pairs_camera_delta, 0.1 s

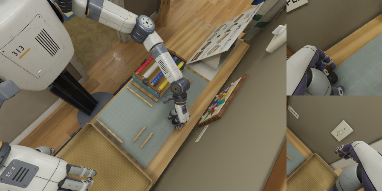R -172 160 333, 2 37 93, 90 41 -18, 96, tips 15 -12 123, 21 106 124, 4 106 125, -13 107 122, -28 104 102. L 162 147 772, -29 54 79, -56 -77 32, 27, tips 14 -18 124, 14 -76 125, 6 -43 74, -10 -40 64, -22 -40 58. Base. Camera 802, -2 -37 -93

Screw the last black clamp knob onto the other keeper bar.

R: thumb thumb_x=+0 thumb_y=+0 thumb_z=+0 | L: position x=+0 y=+0 z=+0 grip=+1 thumb thumb_x=+0 thumb_y=+0 thumb_z=+0 index index_x=+0 index_y=+0 index_z=+0 middle middle_x=+0 middle_y=+0 middle_z=+0 ring ring_x=+0 ring_y=+0 ring_z=+2 little little_x=+0 little_y=+0 little_z=+1 | base forward=+0 left=+0 turn_left=+0.0
